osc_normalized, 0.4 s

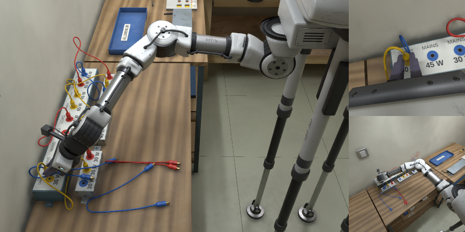R 931 285 913, 66 1 -75, 1 -100 0, 14. Base. Camera 516 976 1804, 3 -73 -69, -100 -4 -1

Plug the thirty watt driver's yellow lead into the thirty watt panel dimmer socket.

[-0.001, -0.001, 0.037, 0.000, 0.000, 0.000, 1.00, 0.000, 0.000, 0.000]
